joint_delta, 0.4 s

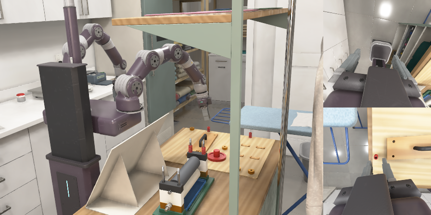R joints 17 49 23 65 -16 38 73, 542 -378 97, 4 -20 -98, -98 -22 0, 31. L joints -8 23 23 99 0 35 8, 444 135 177, 0 0 -100, 0 -100 0, 94. Torso joints 770. Base. Camera -1117 -1024 693, 83 47 -28, 48 -88 -5

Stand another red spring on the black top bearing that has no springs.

R495551498463493485503500 L500500500500500501499500 B500500500
